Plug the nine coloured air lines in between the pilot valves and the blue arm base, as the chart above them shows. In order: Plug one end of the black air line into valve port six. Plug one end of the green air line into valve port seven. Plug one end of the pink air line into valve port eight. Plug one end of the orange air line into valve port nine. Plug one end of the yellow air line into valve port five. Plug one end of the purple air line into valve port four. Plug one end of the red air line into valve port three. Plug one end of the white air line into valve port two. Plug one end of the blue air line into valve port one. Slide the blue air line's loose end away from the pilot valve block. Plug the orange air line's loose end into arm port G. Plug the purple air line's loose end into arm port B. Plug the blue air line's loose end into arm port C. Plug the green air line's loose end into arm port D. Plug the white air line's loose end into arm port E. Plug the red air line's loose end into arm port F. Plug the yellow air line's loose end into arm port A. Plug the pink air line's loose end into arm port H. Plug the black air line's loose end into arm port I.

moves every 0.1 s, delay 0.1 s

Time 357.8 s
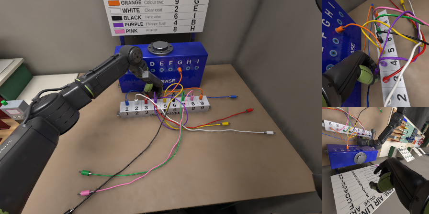C549 R526503389492560580430553453015t515526624i515569626m506544574r490540566l478539559e563501307 L492616369483597482413477457010t515471624i515435625m506457575r490459566l479461560e435568308 E494549

Lt500495500i500505500
Lt500496500i500505500
Lt500496500i501506500
Lt501494498i501507498r500500499
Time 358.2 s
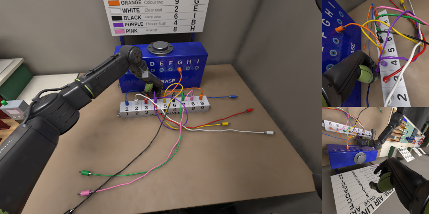C549 R526503389492560580430553453015t515526624i515569626m506544574r490540566l478539559e563501307 L492616369483597482413477457003t515466625i515440626m506457574r490459566l479461560e435568308 E494549

Lt502482494i503518493m500500497r500500497l500500498
Lt503472488i505528487
Lt504470487i506529486m500500497r500500497l501500497
Lm500500497r500500497
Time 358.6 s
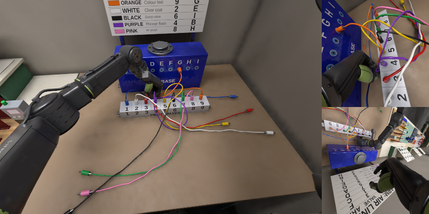C549 R526503389492560580430553453015t515526624i515569626m506544574r490540566l478539559e563501307 L492616369483597482413477457000t515465624i516442626m506457572r490459564l479461558e435568308 E494549

Lm500500497l501499497
Lm500500497r499500497
Lm500500497r499500497l500500498
Lm500500497l500500498
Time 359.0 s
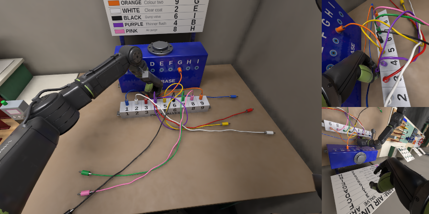C549 R526503389492560580430553453015t515526624i515569626m506544574r490540566l478539559e563501307 L492616369483597482413477457000t514464624i516442626m506456569r490459561l479460555e435568308 E494549

L499495499m500500497r500499497l500500498
L499490498
L499483498m500500497r500499498l500499498
L499477498
